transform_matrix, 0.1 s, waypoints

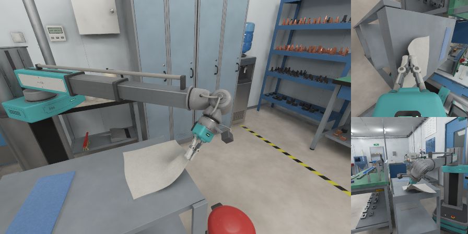R 973 -160 968, -33 -64 -70, -51 -50 70, 2. Camera 1089 -545 1310, -34 82 -46, 93 37 -3
matrix: 0.795 -0.512 -0.325 0.973 -0.584 -0.501 -0.639 -0.160 0.164 0.698 -0.697 0.968; gripper: 0.002

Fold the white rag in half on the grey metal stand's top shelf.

matrix: 0.676 -0.736 0.050 0.949 -0.527 -0.529 -0.665 -0.164 0.516 0.423 -0.745 0.959; gripper: 0.000
